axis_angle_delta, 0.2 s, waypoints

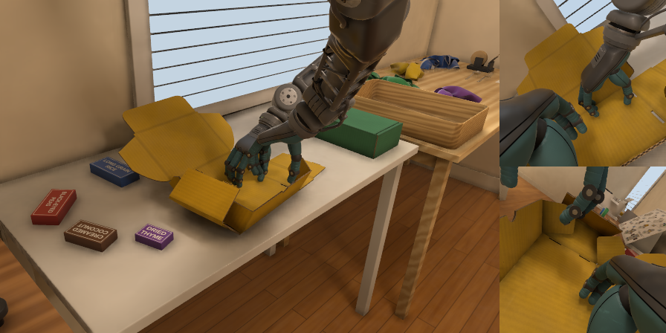R 124 -38 762, 2 15 -99, 13 98 15, 60, tips 18 10 124, 21 85 125, 4 85 125, -13 86 122. L 5 17 847, 1 -1 -100, -100 -6 -1, 57, tips 15 -11 124, 21 -83 125, 4 -83 125, -12 -84 122. Base. Camera -450 680 1271, 56 -69 -46, -77 -64 4

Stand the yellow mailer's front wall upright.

right position: -0.4 0.3 -0.8; rotation: 0.92 -0.31 0.25 1.6; gripper: 6.2; thumb: -0.6 -0.2 0.1; index: 0.0 0.0 0.0; middle: 0.0 0.1 0.0; ring: 0.0 0.0 0.0
left position: -0.1 0.2 0.0; rotation: -0.08 -1.00 -0.02 0.9; gripper: 5.7; thumb: 0.0 0.0 0.0; index: 0.0 0.0 0.0; middle: 0.0 0.0 0.0; ring: 0.0 0.0 0.0
base: 0.0 0.0 0.0
